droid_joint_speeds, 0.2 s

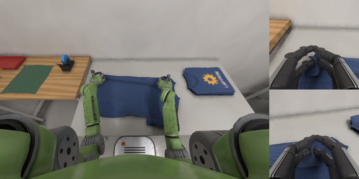R joints -1 -32 41 100 151 56 -90, 572 -232 72, 87 -16 -47, -18 -98 0, 0, tips 19 -1 147, 18 8 148, -18 2 146, -18 -14 145. L joints 15 -20 39 86 31 -51 85, 629 291 60, 90 3 -44, 3 -100 0, 0, tips 18 2 147, 18 -7 148, -18 -3 145, -18 13 146. Torso joints 645. Base. Head 0 58. Camera 101 0 677, 53 0 -85, 0 -100 0

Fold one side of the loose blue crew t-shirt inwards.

[-0.01, -0.01, 0.00, 0.01, -0.01, 0.00, 0.01, 1.00, -0.002, -0.056, 0.039, 0.000, 0.056, 0.055, 0.000, 0.060, 0.055, 0.000, -0.048, 0.046, 0.00, -0.01, 0.00, 0.01, 0.00, 0.00, -0.01, 1.00, 0.001, 0.057, 0.042, 0.000, -0.059, 0.057, 0.000, -0.059, 0.055, 0.000, 0.051, 0.050, 0.000, 0.000, 0.000, 0.00, 0.00, 0.00]
